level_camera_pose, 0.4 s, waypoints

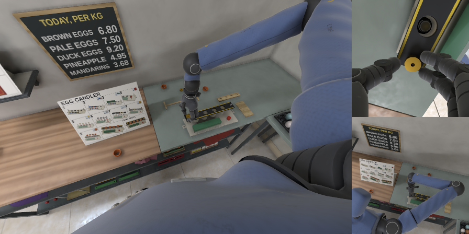R 74 690 471, 0 100 0, 62 0 -78, 30, tips 0 -28 177, 15 25 178, -15 25 178. Base. Head -14 56. Camera 788, 0 83 55, 100 0 0
R518672368500600500562500422030t500500500i500500500m500500500 B500500500 E500500

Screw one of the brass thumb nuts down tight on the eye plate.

R518672367500600500600500491031 E502499
